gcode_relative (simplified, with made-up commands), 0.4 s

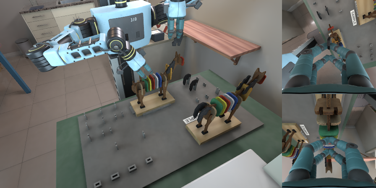R 412 -25 1025, -1 53 -85, -100 -1 0, 0, tips 18 -3 129, 19 6 129, -19 4 130, -19 -5 129. L 391 120 1166, -5 2 -100, 90 -44 -6, 0, tips 19 7 130, 19 -8 131, -19 -4 130, -19 5 130. Base. Camera 922 -252 1419, -69 25 -68, 40 91 -7

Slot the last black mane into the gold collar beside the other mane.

T1 G91 G1 X0.0 Y-0.3 Z0.0
T2 G91 G1 X7.0 Y-28.0 Z-3.0 A-0.1 B0.6 C16.2 S0.0
